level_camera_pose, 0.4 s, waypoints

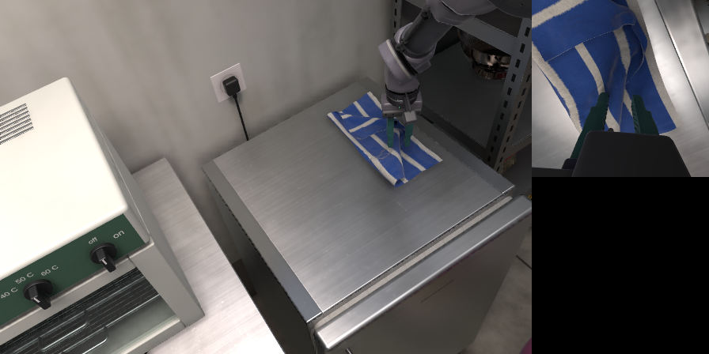R 175 806 746, 0 100 0, 100 0 -9, 27. Camera 843, -14 76 64, 98 18 0
R544701437500600500600500491027

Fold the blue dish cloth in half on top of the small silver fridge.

R544707437500600500600500491027
